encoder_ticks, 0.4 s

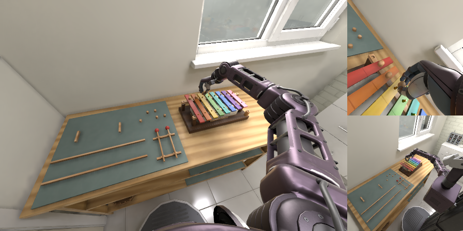R joints 82 52 -78 67 86 -56 -5, 630 -313 150, 0 0 -100, 95 31 0, 10, tips 13 29 104, 20 52 105, 5 51 105, -8 35 48, -18 35 44. Torso joints 611. Base. Head -13 47. Camera 129 -21 552, 66 -15 -73, -22 -97 0
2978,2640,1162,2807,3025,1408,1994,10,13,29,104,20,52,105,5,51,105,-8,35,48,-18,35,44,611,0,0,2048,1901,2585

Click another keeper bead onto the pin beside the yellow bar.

2954,2640,1162,2806,3020,1431,1991,0,13,33,102,20,50,104,5,48,104,-8,35,49,-18,34,44,611,0,0,2048,1902,2585
